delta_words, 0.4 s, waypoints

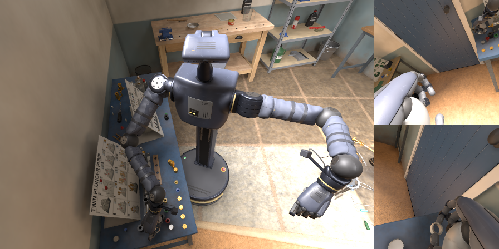R -186 1018 157, 9 99 -8, -50 -2 -86, 10, tips 17 29 106, 18 63 108, 6 45 62, -10 43 56, -22 42 51. L 372 707 184, 0 100 0, 74 0 67, 23, tips 17 -21 106, 16 -73 108, 6 -44 74, -10 -40 66, -21 -39 60. Base. Camera 1860, -3 77 63, 100 4 0

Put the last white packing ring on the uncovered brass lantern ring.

R left 41 up 86 away 53 ccw 2 close 10t500502498i501495498m500500500r500501500l501499500 L left 1 up 1 away 1 tipaway 0 open 1t500500500i500500500m500500500r500500500l500500500 B500500500
